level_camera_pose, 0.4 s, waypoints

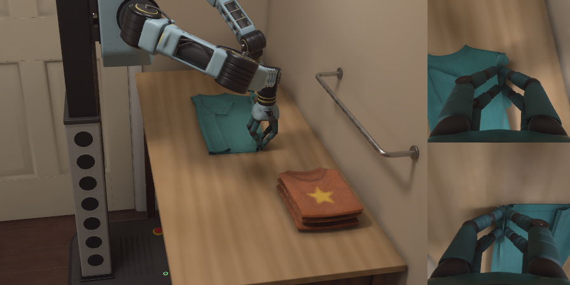R 190 916 1554, 0 100 0, -98 0 -17, 0, tips 18 0 130, 19 16 130, -19 15 130, -19 -1 130. L 161 869 1860, 3 91 41, 100 -1 -7, 0, tips 18 8 131, 19 -8 131, -19 -3 131, -19 12 130. Base. Camera 1732, 2 52 86, 100 -3 0
R547729638500600500402500483000t500500500i500500500m500500500r500500500 L540717715503591541600499493000t500500500i500500500m500500500r500500500 B500500500

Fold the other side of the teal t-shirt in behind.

R545729638500600500402500483000t500522484i500466479m500466479r500532475 L532717714490588546598501519000t500476485i500536474m500532475r500466478
